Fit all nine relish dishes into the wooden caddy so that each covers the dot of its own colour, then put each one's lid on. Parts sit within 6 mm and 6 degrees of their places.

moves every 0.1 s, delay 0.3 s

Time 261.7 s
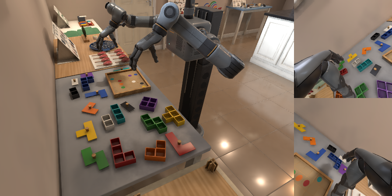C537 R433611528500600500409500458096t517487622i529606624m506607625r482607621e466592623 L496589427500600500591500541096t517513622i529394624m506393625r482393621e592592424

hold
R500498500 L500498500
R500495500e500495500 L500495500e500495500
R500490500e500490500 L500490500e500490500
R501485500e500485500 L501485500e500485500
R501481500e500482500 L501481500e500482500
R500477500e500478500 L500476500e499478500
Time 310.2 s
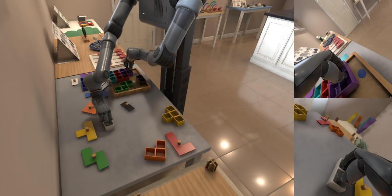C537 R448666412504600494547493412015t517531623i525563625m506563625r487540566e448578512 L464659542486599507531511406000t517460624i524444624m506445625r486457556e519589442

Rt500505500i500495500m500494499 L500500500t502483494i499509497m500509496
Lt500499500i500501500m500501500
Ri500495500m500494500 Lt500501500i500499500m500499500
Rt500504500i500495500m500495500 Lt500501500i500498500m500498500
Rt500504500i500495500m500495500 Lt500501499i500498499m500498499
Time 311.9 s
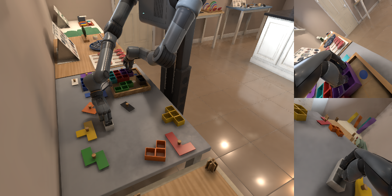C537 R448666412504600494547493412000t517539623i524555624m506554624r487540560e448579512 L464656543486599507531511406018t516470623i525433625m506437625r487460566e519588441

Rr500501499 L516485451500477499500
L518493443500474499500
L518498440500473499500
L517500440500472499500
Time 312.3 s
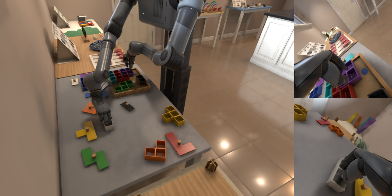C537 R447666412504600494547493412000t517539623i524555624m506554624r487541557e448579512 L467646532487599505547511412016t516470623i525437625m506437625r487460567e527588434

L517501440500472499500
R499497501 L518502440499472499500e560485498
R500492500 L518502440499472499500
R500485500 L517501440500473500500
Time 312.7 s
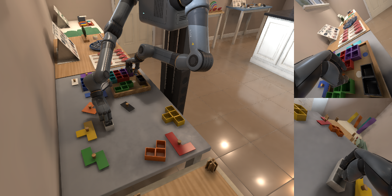C537 R448666412504600494547493412000t517539623i524555624m506554624r487542557e448579512 L474644506487599501578511439016t517470623i525437625m506437625r487460567e557587427

R500478500 L517500440500473500500
R501475503500501500500 L518501439500472500500
R502475507500502500500 L517501439500472500500
R503477513499505500500 L517501439500472499500e527482507
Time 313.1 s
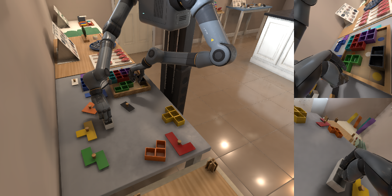C537 R448661412504600494547493412000t517539623i524555624m506554624r487542557e445579515 L482645479489599497596510475016t517470623i525437625m506437625r487460567e581580427

R504479520499509499500 L517501439500472499500e522483506
R506484527500513499500 L518501439500472500500e519486507
R508488533500515500500 L518501439500472500500e515489507
R509493538500517500500 L517500439500472500500e511492506
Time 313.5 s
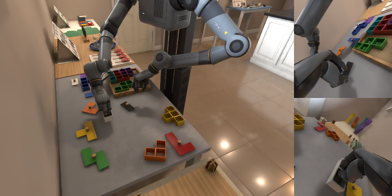C537 R448651416503600493542492409000t517539623i524555624m506554624r487542557e439581524 L489644453492600494598509516016t517470623i525437625m506437625r487460567e596571431

R510497541500520500500 L517500439500472500500e507494504
R511501545500522500500 L518501438500471500500e504498503
R511502548500523500500 L518501438500471501500e501501502
R511501551500524500500 L518501439500472501500
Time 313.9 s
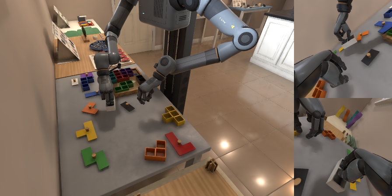C537 R451646431501600492518492402000t517539623i524555624m506554624r487542557e440589544 L497644427495600493584508554016t517470623i525437625m506437625r487460567e603566433

R512501555500526500500 L518500438500472500500
R513502557500527500500 L517501438500472500500
R514502558500528501500 L517504439500472500500e487512496
R514502559501528501500 L516511444500474500500e484515496
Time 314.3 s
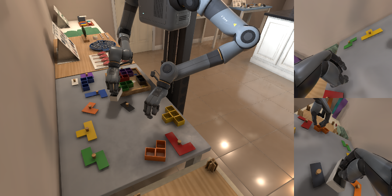C537 R456646455498600491478491403000t517539623i524555624m506554624r487542557e462599572 L505644397497600493551508586016t517470623i525437625m506437625r487460567e603566433

R514502559501528500500 L513520453500479501500e481519498
R513502559501528500500e560474536 L510525467500485501500e483519501
R514503559501529501500e556468531 L506525482500491501500e487515502
R513505557501527501500e548467526 L503519493
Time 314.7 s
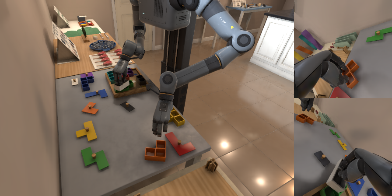C537 R461645480495600492440490420000t517539623i524555624m506554624r487542557e490594592 L512649374499600493517507598016t517470623i525437625m506437625r487460567e596572432

R512506551500524501500e538469520 L501509498499499500500
R510509540501519500500 L500504500
R507512527501513500500
R503511514501507500500
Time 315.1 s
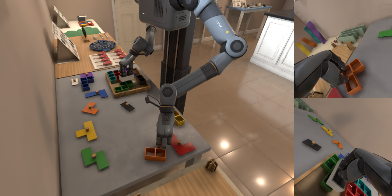C537 R465646501491599494416490446000t517539623i524555624m506554624r487542557e506584602 L514656369498600493509507599016t517470623i525437625m506437625r487460567e593576432

R501507506501503500500 L500501500
R500503502
hold
R501501500
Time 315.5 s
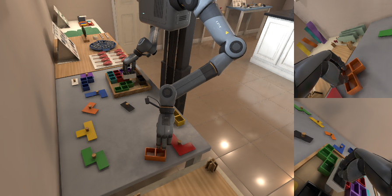C537 R467650511490599496408490461000t517539623i524555624m506554624r487542557e514577606 L514657369499600492509508599016t517470623i525437625m506437625r487460567e592577432

hold
hold
hold
R500501500501499500500 L500501500
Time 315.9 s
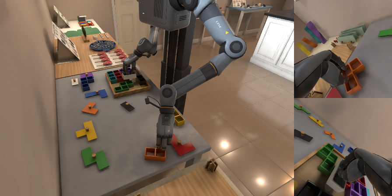C537 R468650512490599497408490462000t517539623i524555624m506554624r487542557e514577606 L514657369499600492509508599016t517470623i525437625m506437625r487460567e592577433

R501503500502497500500 L500503499
R502504500503496500500 L500505499500500501500
R502504500503496500500 L499505499
R502503500 L500505499
R501503500 L500506500
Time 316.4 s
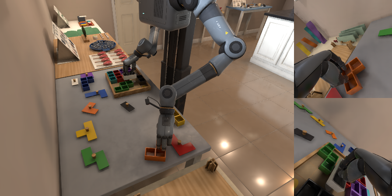C537 R468651512490600498409490459000t517539623i524555624m506554624r487542557e514577606 L514658369499600493509508599016t517470623i525437625m506437625r487460567e592577433

R500503500 L500506500
R500503500 L499505500
R500504501 L499505500
R501505501 L500505500
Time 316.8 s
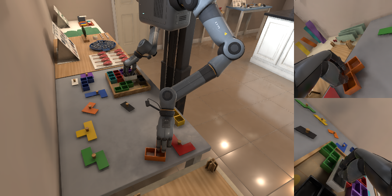C537 R468653512490600500410491456000t517539623i524555624m506554624r487542557e513578605 L514661369498600493509508599016t517470623i525437625m506437625r487460567e591578433

R502505501t504530486i499482492m500486493r500501499 L500505500
R502504501 L500506500
R502505501 L500505500
R501506501 L500503500
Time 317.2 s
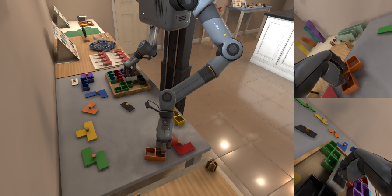C537 R469655512490600500410491456000t517539623i524555624m506554624r487542557e513578605 L514663369498600493509508599016t517470623i525437625m506437625r487460567e590579434

R500505501
R499505500 L500501500
R500506500
R500506500
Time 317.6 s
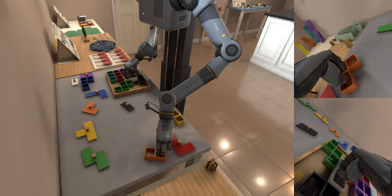C537 R469657512490600500410491456000t516539623i524555625m506554625r486543556e513579605 L513665368498600493509508599016t517470623i525437625m506437625r487460567e589580434

R500505500
R500504500
R500504500
hold
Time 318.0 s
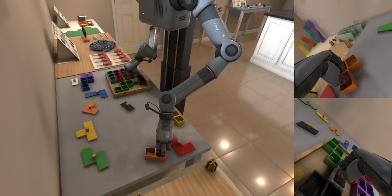C537 R469660512490600500410491456000t516539623i524555625m506554625r486543556e512580604 L513665368498600493509508599016t517470623i525437625m506437625r487460567e589580434

hold
R500500500 L500501500
hold
hold
hold
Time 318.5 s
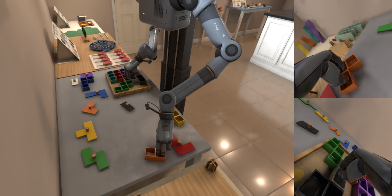C537 R469661512490600500410491456000t516539623i524555625m506554624r486543556e512580604 L513665368498600492509508599016t517470623i525437625m506437625r487460567e589580434

Rt503525489i499485494m500488494 Lt500498500i500503500m500503500
Rt501510497i500494498m500495498 Lt500496500i499506500m500506500
Rt500499500i500501500m500501500 Lt500496500
Rt500499500i500501500 Lt500496500i499506500m500506500
Rt500499500i500502500m500502500 Lt500496500i499506500m500506500
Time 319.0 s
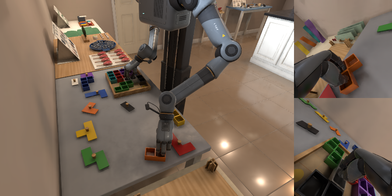C537 R469661512490600500410491456000t516538623i524555625m506554625r486543556e512580604 L513665368498600493509508599013t517469623i525439625m506439625r487460567e589580434

Rt500498500i500502500m500502500 Lt500496500m500506499
Rt500495500i500505500m500506500r500500501 Lt501495498i500504498m500503498
Rt500494500i500505500r500499505 Lt502482493i499509495m500507495r500500498
Rt500497500 Lt504471487i499514493m500512492r500500497
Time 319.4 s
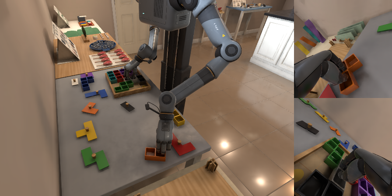C537 R469661512490600500410491456005t516536624i524558625m506557625r486543556e512580604 L513665368498600492509508599003t516465624i524445626m506445626r487460567e589580434

Rr500499505 Lt505468485i499516493m500514492
Rr500499505 L500498500r500500497
R500497500r500499505 L500494500i499517492m500514492r500500497
R500493501 L500489500r500500497
